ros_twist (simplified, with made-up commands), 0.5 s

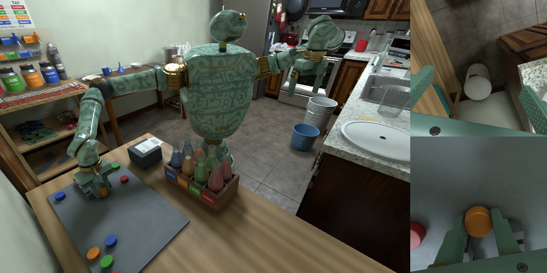R 375 -613 31, 0 0 -100, 53 -85 0, 32. L 427 199 349, 0 0 -100, 0 100 0, 110. Base. Camera 979 -406 615, -79 28 -55, 33 94 0

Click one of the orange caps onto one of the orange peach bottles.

right_twist: {linear: {x: 0.008, y: 0.097, z: 0.183}, angular: {x: 0.00, y: 0.00, z: 0.00}}
right_gripper: {position: 0.022}
left_twist: {linear: {x: 0.000, y: 0.000, z: 0.000}, angular: {x: 0.00, y: 0.00, z: 0.00}}
left_gripper: {position: 0.110}
cmd_vel: {linear: {x: 0.000, y: 0.000}, angular: {z: 0.000}}
